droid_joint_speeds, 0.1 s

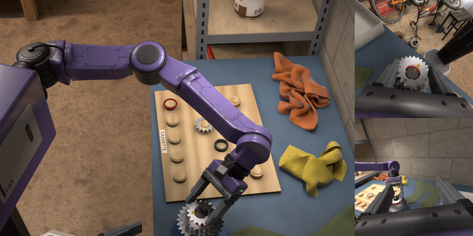R joints 132 88 56 136 -108 -11 -155, 505 -168 355, 73 68 -7, 69 -72 9, 94. L joints 96 19 70 52 117 107 -136, 560 54 157, -44 -57 -69, -80 60 1, 67. Torso joints 767. Base. Camera 673 -536 1210, -18 62 -76, 96 28 0

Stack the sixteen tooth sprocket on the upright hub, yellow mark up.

[0.00, 0.00, -0.01, -0.01, 0.03, 0.01, -0.04, 0.00, -0.01, -0.01, -0.01, -0.02, 0.00, 0.01, -0.01, 0.39, 0.000, 0.000, 0.000, 0.00]
